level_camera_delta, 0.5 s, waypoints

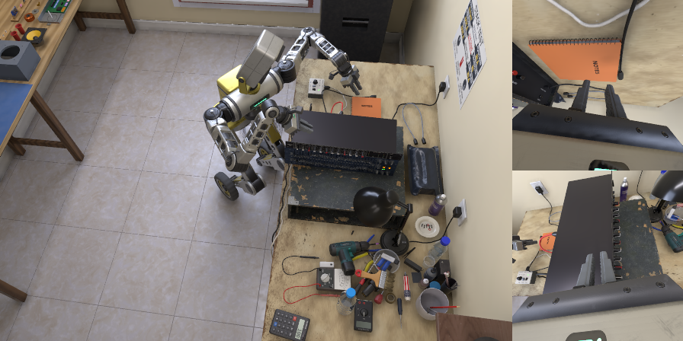R 125 1463 1077, 74 67 1, 2 0 -100, 12. L 410 1733 1507, 53 81 -25, 43 0 90, 29. Base. Camera 2587, -5 85 52, 100 6 0

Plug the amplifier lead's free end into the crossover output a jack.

R500500501500500500500 L544543533500455501500 B500500500
